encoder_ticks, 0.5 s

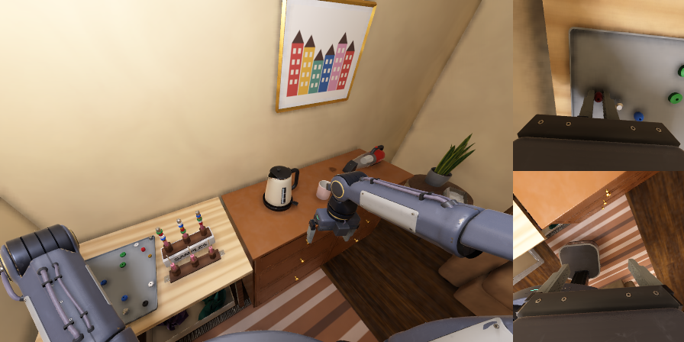R joints 7 4 11 112 -23 67 14, 364 -252 1063, 0 -1 -100, 0 -100 1, 110. L joints 40 54 -35 58 21 56 -43, 370 676 817, 0 0 -100, 41 -91 0, 15. Torso joints 533. Base. Camera 59 -3 1568, 80 -4 -60, -5 -100 0
2130,2089,2178,3323,1788,2814,2205,110,2506,2665,1649,2709,2285,2691,1560,15,533,0,0,2048

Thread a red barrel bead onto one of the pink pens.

2130,2089,2178,3324,1788,2814,2205,110,2489,2623,1641,2724,2270,2718,1566,0,533,0,0,2048
